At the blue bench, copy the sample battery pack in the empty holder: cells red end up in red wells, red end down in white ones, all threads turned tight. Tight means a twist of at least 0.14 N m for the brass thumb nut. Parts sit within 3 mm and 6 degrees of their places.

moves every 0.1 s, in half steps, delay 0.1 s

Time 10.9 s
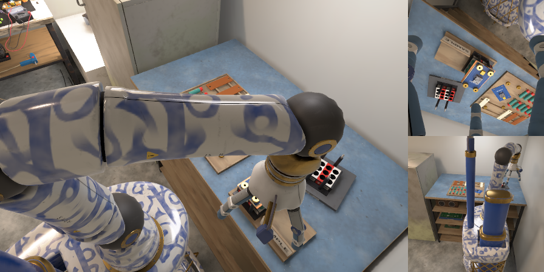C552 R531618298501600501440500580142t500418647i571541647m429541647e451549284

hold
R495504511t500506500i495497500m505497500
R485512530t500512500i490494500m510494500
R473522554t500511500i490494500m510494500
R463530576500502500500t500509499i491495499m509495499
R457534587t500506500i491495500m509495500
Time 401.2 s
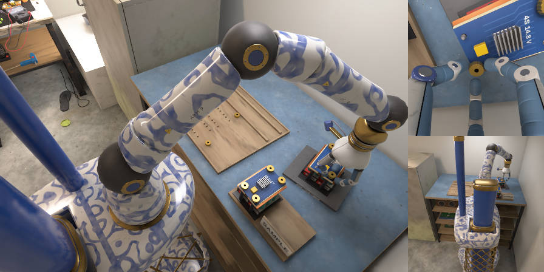C552 R595658339500600500600500491026t500479647i519510647m482510646e520564346

R500500500500382500500
R499500501501382501500
R500500500503384500500
R500500500501384499500
R500500500500382500500
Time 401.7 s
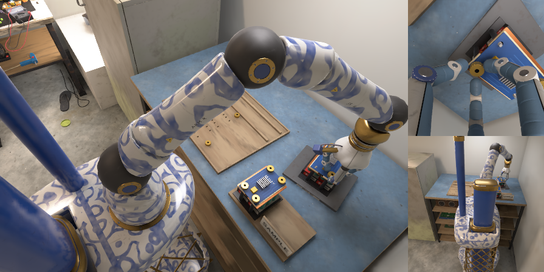C552 R595658339500600501542499591025t500479647i517510646m482510646e521562338

R500500500500382500500
R500500500501382499500e502496477
R500500500501382499500
R500500500500382500500
R501500499500384500500t500505500i496498500m504498500
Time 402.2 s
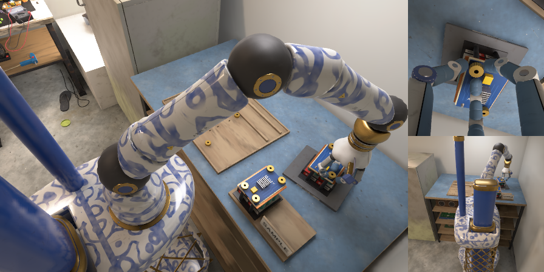C552 R595658339500600500437500577025t500479647i517510647m482510646e521561331

R500502500501386501500i496497500
R499502501501406501500t500506500i496497500m504498500
R499502499500450500500t500506500i495497500m500501500
R499502499t500503498i496497498m504500498
Rt500505496i493495495m509498496
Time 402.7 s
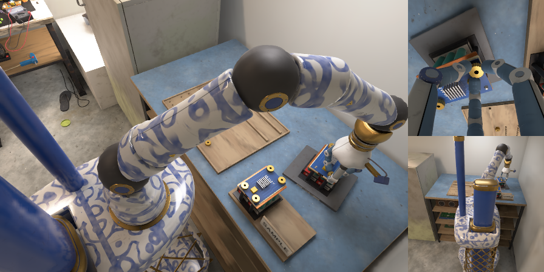C552 R595658339500600500401500511018t500485648i514509648m483507647e523561325

Rm510498496
R500500500500518500500i494495497
R499500499500564500500t500505498m508499497
R499500499500602500500
R499500499500614500500
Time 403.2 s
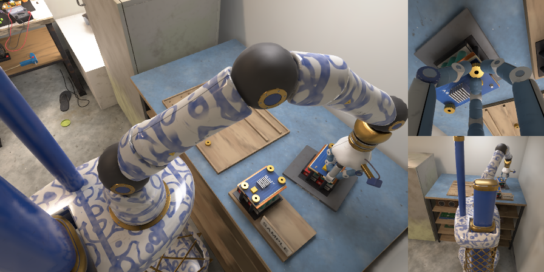C552 R595658339500600500409500542017t500484646i514507647m485508646e523561326

R499500499499616501500i492498496m506496497
R500500500499618501500i492500496m505494497e496502535
R500502500497616500500
R500502500497616500500
R503502500500618500500i492501497m505493497
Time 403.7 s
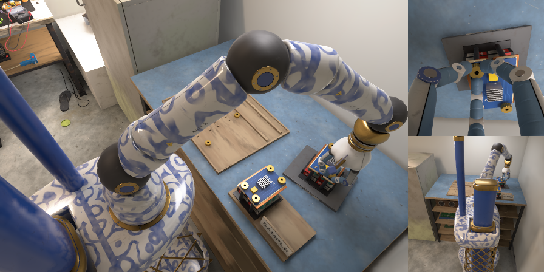C552 R595658339500600500497500600016t500485646i514506646m485510646e521561334

R503502500500616500500
R501500499499616501500
R501502499499618501500
R503502497497618500500
R503502497497616500500e498512534
